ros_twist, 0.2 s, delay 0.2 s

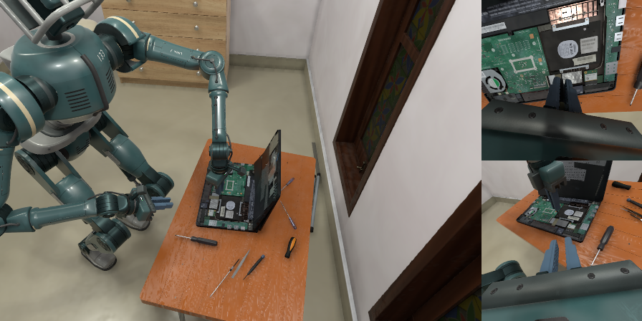R 380 -35 134, 46 75 -48, 85 -53 0, 14. L 481 147 75, 1 0 -100, -1 -100 0, 9. Base. Camera 894 -559 1069, -30 64 -71, 88 47 5

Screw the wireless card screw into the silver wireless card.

right_twist: {linear: {x: 0.000, y: 0.000, z: 0.000}, angular: {x: 0.00, y: 0.00, z: 0.00}}
right_gripper: {position: 0.014}
left_twist: {linear: {x: -0.003, y: 0.001, z: 0.003}, angular: {x: 0.00, y: 0.01, z: 2.13}}
left_gripper: {position: 0.000}
cmd_vel: {linear: {x: 0.000, y: 0.000}, angular: {z: 0.00}}
